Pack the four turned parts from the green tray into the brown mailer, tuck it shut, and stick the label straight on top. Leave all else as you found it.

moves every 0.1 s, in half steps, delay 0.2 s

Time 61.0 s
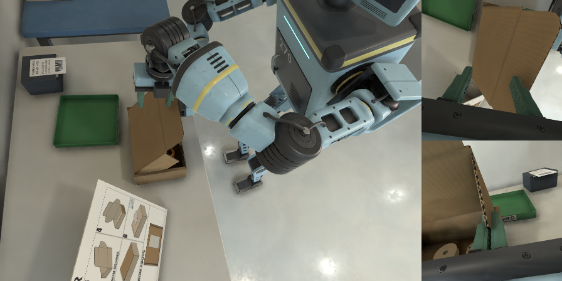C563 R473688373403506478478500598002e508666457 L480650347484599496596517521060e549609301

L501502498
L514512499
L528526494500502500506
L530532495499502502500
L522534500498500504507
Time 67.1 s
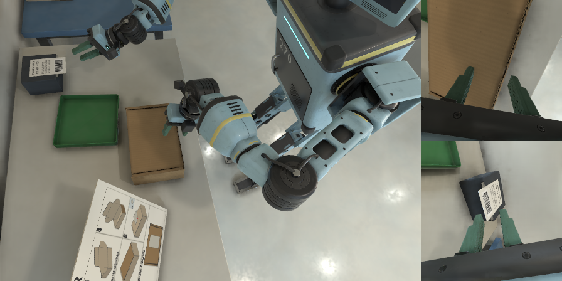C563 R406684415412541477461409490026e500632482 L494688347471595494593530520050e556627288

L480482410505500482500
L480484410505500482495
L481486411504502484500
L480488410504500484494
L480488410502500483500e494492506
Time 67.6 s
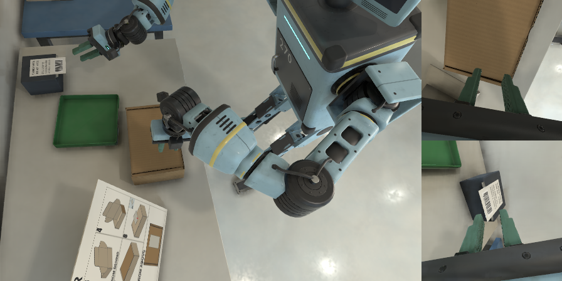C563 R406684415412541477461409490026e500632482 L490679326488599497597512521034e561623284

L485490431502500488500e491490509
L493494467501500494500
hold
hold
hold
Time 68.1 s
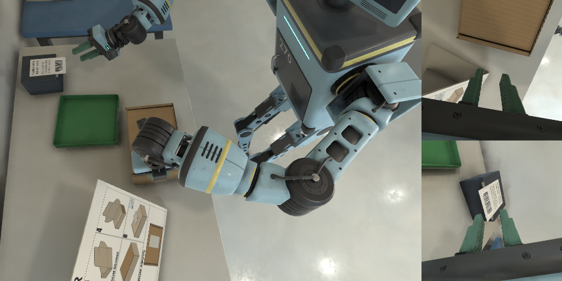C563 R406684415412541477461409490026e500632482 L486676307500600501598499521028e560622285

R479532498497500514500
R456558497492500528500
R447560497494500524500
R441534492496500516500
R445520489496500512500
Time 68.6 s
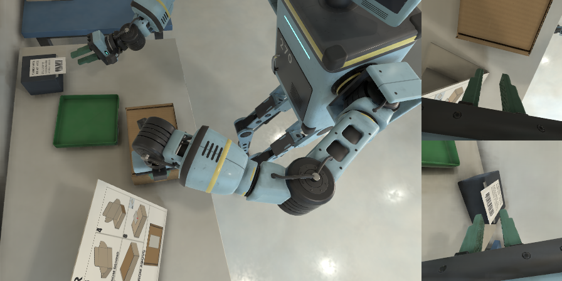C563 R401691414408531476470405492026e501642478 L486676308500600500598499521028e560622285

R459514492
R472504494499502502483
R486496497
R496494500500500500482
R499494502
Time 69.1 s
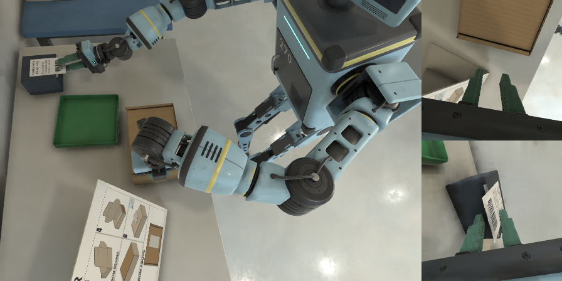C563 R389696412406523476478403494018e503654461 L486676307500600500598500521028e560622285

hold
R500500500
R502496501501500498500
R505486503502500496500
R512474504502500492500
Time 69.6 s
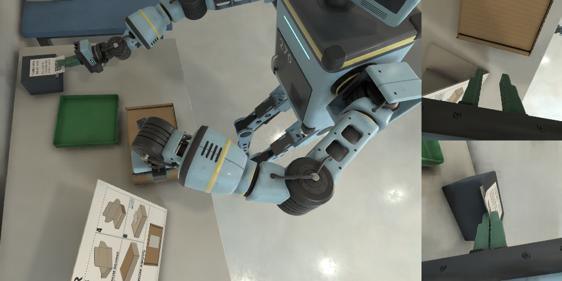C563 R388695412406522475478403494000e502653460 L486676308500600500598500521028e560622285

R518456505502500488500e484434543
R522446505504500484500
R524440506506500480500 L500500500
R522434505505500478500
R521430507505500478500
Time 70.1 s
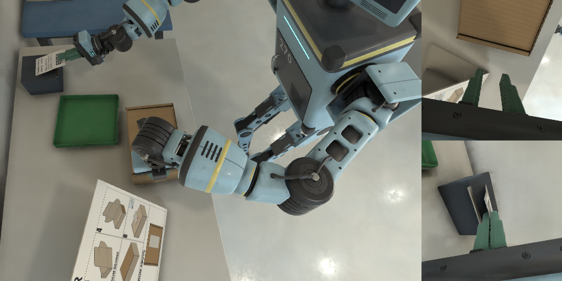C563 R392686413408531476470405492000e499640469 L486676308500600500598500521028e560622285

R520440506506500480500
R512466504504500488500
hold
hold
hold
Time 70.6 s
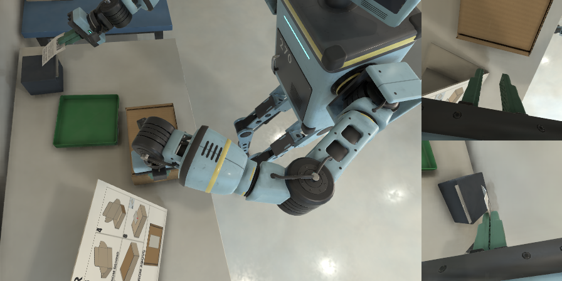C563 R397671414414547478455412488000e499620474 L486676308500600500598500521028e560622285

hold
hold
R498498499
R496498498
hold
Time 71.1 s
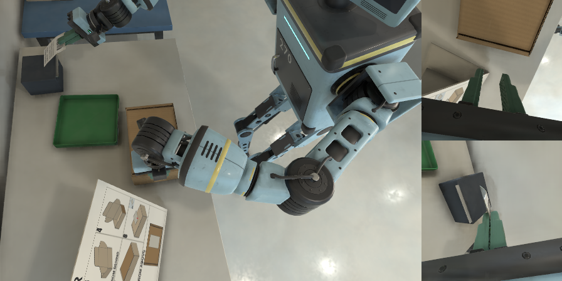C563 R397671414415547478454412488000e499620474 L486676308500600500598500521028e560622285

hold
R537500472501500498500
R573500443e503480504
R588498431499502497500e501478494
R588502431
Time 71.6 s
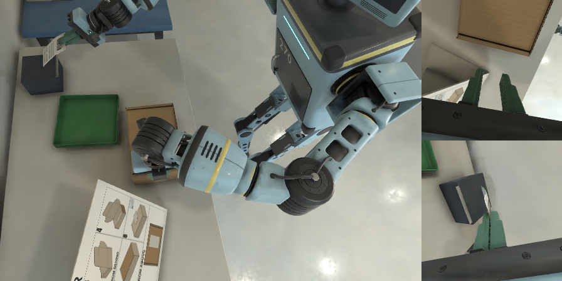C563 R400671412415548478454412488000e499620474 L486676308500600500598500521028e560622285

R587502430501502498500
R584502431501502498500
R583500428501502498500e499488459
R583502428502502496500e500488453
R583502428e500492448
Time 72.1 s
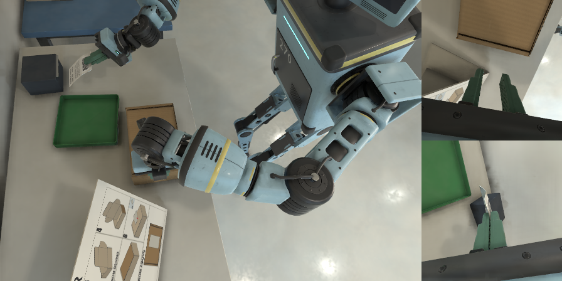C563 R421671396415549479453413488000e499616470 L486676308500600500598500521028e560622285

R581506428499502497500e501498442
R579504427499502497500e504498437
R578504426e507500431
R579506424501502498500e511504429
R579504424502502496500e515506424
